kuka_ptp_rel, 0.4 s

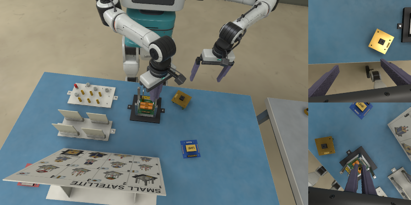R joints 94 -10 -80 31 -96 99 2, 588 9 1023, -1 0 -100, 63 -78 0, 11. L joints 109 54 -108 105 100 -85 49, 449 269 989, 0 0 -100, 0 -100 0, 128. Torso joints 388. Base. Camera 959 -50 1603, -51 8 -86, 2 100 8

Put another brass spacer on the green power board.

R: PTP_REL {A1 -1.01, A2 0.32, A3 -0.37, A4 0.74, A5 -0.25, A6 -0.87, A7 0.34}
R: GRIP(0.1)
